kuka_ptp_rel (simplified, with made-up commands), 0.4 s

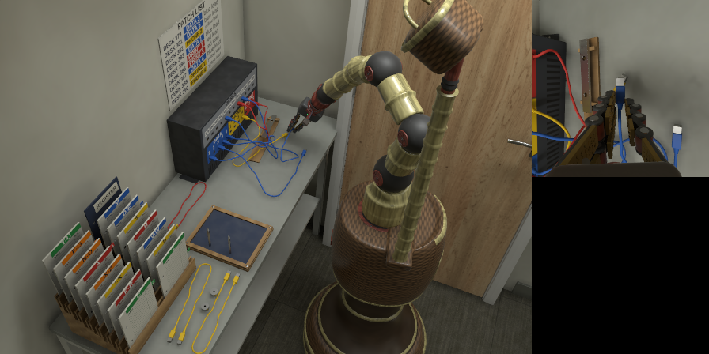R joints 53 -17 72 83 50 19 -1, 429 -418 879, 47 -21 -86, -87 5 -49, 13. Torso joints 167. Camera 165 1292 2308, 16 -69 -71, -98 -22 0

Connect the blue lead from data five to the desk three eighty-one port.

PTP_REL {A1 -2.13, A2 -2.74, A3 -8.67, A4 1.08, A5 -19.14, A6 19.05, A7 -4.31}
GRIP(0.0)
